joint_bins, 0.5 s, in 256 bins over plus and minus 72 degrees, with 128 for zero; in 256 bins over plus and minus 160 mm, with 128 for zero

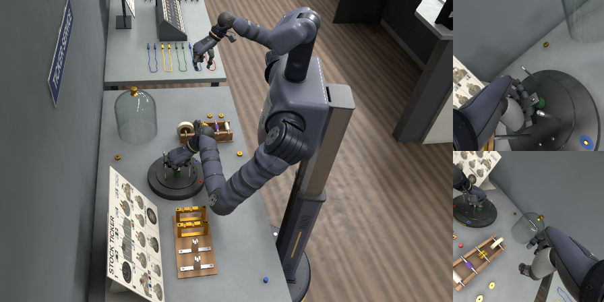R joints -32 66 51 124 90 -78 -13, 381 -411 332, 1 0 -100, 87 50 1, 23, tips 15 21 124, 15 73 125, 7 44 74, -10 40 66, -21 39 59. L joints 29 6 -72 96 -9 -96 84, 440 -44 66, 4 0 -100, -96 -26 -4, 9, tips 17 -30 106, 18 -63 108, 6 -45 63, -10 -43 56, -22 -42 51. Torso joints 830. Base. Camera 251 1100 1311, -1 -72 -70, -99 -7 8

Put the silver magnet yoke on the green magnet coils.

128 128 128 128 128 128 128 61 128 128 128 128 128 128 128 128 128 128 128 128 128 128 128 128 128 128 128 128 128 128 46 127 136 129 127 120 129 128 128 129 128 130 129 128 128 128 128 128 128 128
